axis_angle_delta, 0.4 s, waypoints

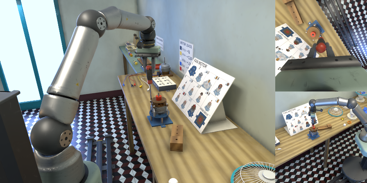R 628 -174 278, 0 0 -100, 14 99 0, 31. Base. Camera -439 -409 610, 89 25 -38, 25 -97 -7

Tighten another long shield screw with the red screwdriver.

position: -0.1 0.1 -0.5; rotation: 0.00 -0.01 -1.00 16.9; gripper: 2.2
